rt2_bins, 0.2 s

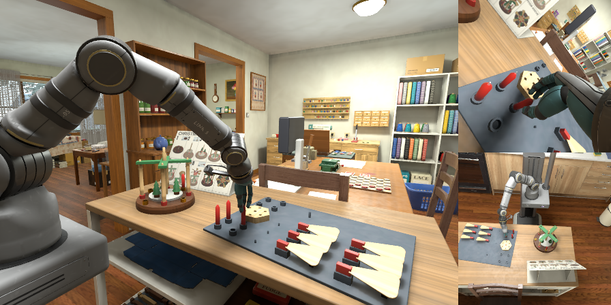R 513 -240 918, 0 0 -100, 99 13 0, 25, tips 12 21 105, 20 59 105, 6 59 105. Base. Camera -78 -561 1190, 84 53 -16, 53 -85 0

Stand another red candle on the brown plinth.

0 127 128 124 126 128 128 174 128 128 128 128 128 128 128 128 128 128 128 128
